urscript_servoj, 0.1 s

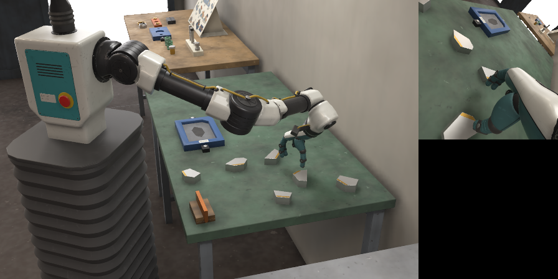R joints 4 66 60 104 -79 -88, 322 -597 63, -1 1 -100, 58 81 0, 74, tips 15 2 124, 24 91 125, 6 91 125, -10 40 66, -21 39 60. Torso joints 440. Base. Camera -1097 -819 918, 82 30 -48, 33 -94 -3
servoj([0.0728, 1.1559, 1.0521, 1.8220, -1.3790, -1.5321])
rq_move(59)
set_thumb([0.015, 0.002, 0.124])
set_index([0.024, 0.091, 0.125])
set_middle([0.006, 0.091, 0.125])
set_ring([-0.010, 0.040, 0.066])
set_little([-0.021, 0.039, 0.060])
set_torso([0.440])
set_base([0.000, 0.000, 0.0000])

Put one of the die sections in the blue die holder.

servoj([0.0611, 1.1485, 1.0873, 1.7516, -1.1128, -1.1631])
rq_move(60)
set_thumb([0.015, 0.003, 0.124])
set_middle([0.006, 0.092, 0.125])
set_base([0.000, 0.000, 0.0005])
